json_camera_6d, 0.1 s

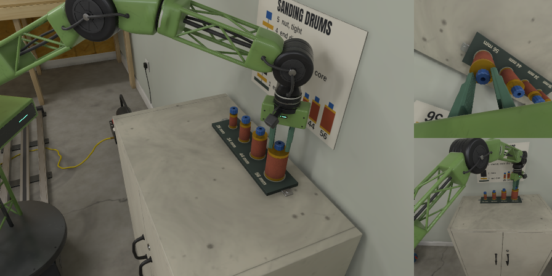R 191 27 902, -1 81 59, -94 -21 28, 32. Base. Camera 656, 1 -81 -59
{"arm": {"position": [0.191, 0.027, 0.902], "rotation": [-0.347, 0.548, -0.761, -0.938, -0.209, 0.277], "gripper": 0.032}, "base": [0.000, 0.000, 0.000]}

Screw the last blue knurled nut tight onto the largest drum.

{"arm": {"position": [0.191, 0.027, 0.902], "rotation": [-0.005, 0.587, -0.809, -1.000, -0.008, 0.000], "gripper": 0.032}, "base": [0.000, 0.000, 0.000]}
